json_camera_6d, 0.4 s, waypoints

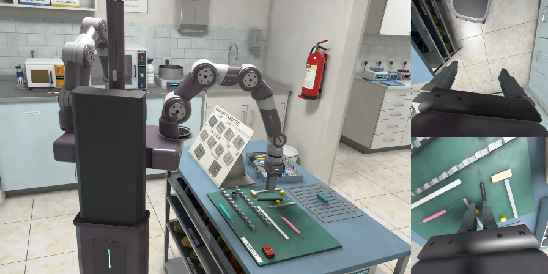R 268 215 1436, -6 95 32, -11 -32 94, 17. L -443 -60 1669, -7 93 36, -100 -8 1, 94. Base. Camera 776, 7 -93 -36
{"right": {"position": [0.268, 0.215, 1.436], "rotation": [-0.992, -0.017, -0.126, -0.114, -0.325, 0.939], "gripper": 0.017}, "left": {"position": [-0.443, -0.060, 1.669], "rotation": [-0.041, 0.358, -0.933, -0.997, -0.079, 0.013], "gripper": 0.094}, "base": [0.000, 0.000, 0.000]}

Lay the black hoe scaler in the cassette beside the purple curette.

{"right": {"position": [0.267, 0.205, 1.457], "rotation": [-0.992, -0.020, -0.128, -0.126, -0.079, 0.989], "gripper": 0.040}, "left": {"position": [-0.443, -0.060, 1.669], "rotation": [-0.041, 0.358, -0.933, -0.997, -0.079, 0.013], "gripper": 0.094}, "base": [0.000, 0.000, 0.000]}
